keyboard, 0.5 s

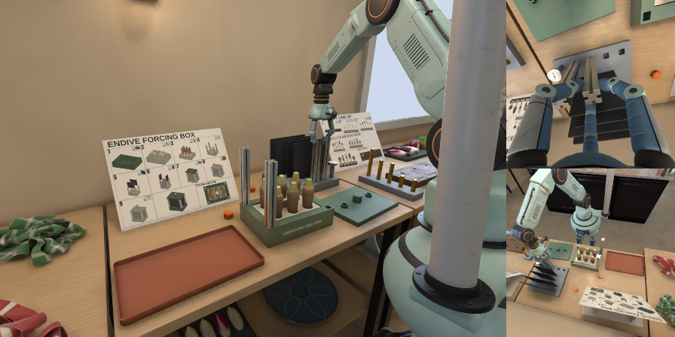R 261 234 979, 0 100 -1, -97 0 23, 23, tips 0 -19 146, 17 11 146, -16 9 146. Base. Camera 449, 0 34 94, 100 0 0

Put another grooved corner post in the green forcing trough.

> a2 r75 s17 x15 thumb 0 -2 1 index 4 0 2 middle -3 2 2
